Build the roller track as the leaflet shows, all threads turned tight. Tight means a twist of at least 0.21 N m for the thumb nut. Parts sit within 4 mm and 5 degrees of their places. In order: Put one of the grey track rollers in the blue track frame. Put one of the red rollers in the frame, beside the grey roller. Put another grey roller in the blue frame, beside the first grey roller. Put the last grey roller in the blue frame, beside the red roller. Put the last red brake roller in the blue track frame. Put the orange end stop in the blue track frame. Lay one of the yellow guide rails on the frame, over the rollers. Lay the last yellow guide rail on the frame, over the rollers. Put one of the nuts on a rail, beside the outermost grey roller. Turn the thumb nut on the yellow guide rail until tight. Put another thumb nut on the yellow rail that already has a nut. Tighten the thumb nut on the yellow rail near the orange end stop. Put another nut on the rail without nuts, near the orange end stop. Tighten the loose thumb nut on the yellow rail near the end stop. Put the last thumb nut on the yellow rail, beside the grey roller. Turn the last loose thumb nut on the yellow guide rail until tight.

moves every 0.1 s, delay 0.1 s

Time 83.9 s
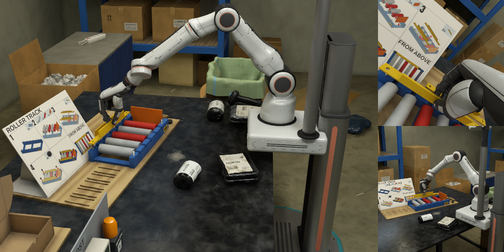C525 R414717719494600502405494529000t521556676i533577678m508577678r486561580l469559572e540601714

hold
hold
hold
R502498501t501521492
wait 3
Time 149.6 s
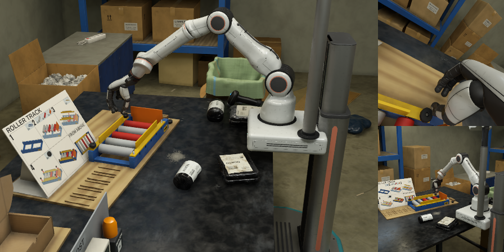C525 R415725768497600501411496546029t523545675i534595678m509596678r486557593l469555585e535609733

Rt497493501
Rt499494501
Rt501494501
R507499497
R517499492t502494501
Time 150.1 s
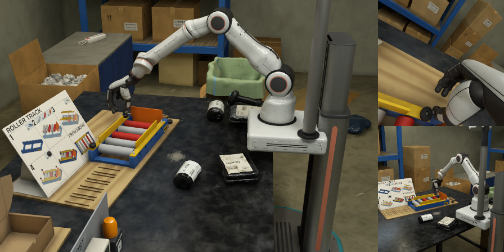C525 R415725768497600501411497546034t518540676i534595678m509596678r486557593l469555585e535609733

R520499485t503493501
R512499479500500500500t505493502
R500499477t506496501
R489499480t506500501
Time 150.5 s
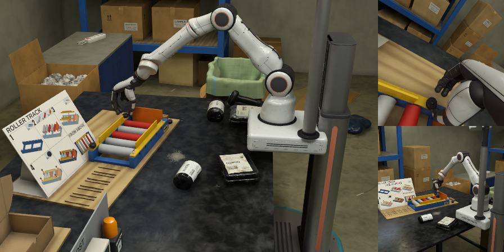C525 R421725763497600501411496545040t518534677i534595678m509596678r486557593l469555585e539604730

R492499485t504503500
R506499490t501504500
R518498502t499504499
R520499521t498503499
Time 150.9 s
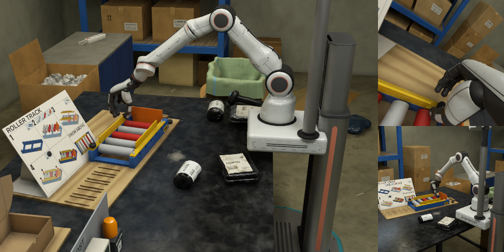C525 R420725756497600502411497545039t524535677i534595678m509596678r486557593l469555585e538604727

R510499531
R493500527
R486500511
R494499493
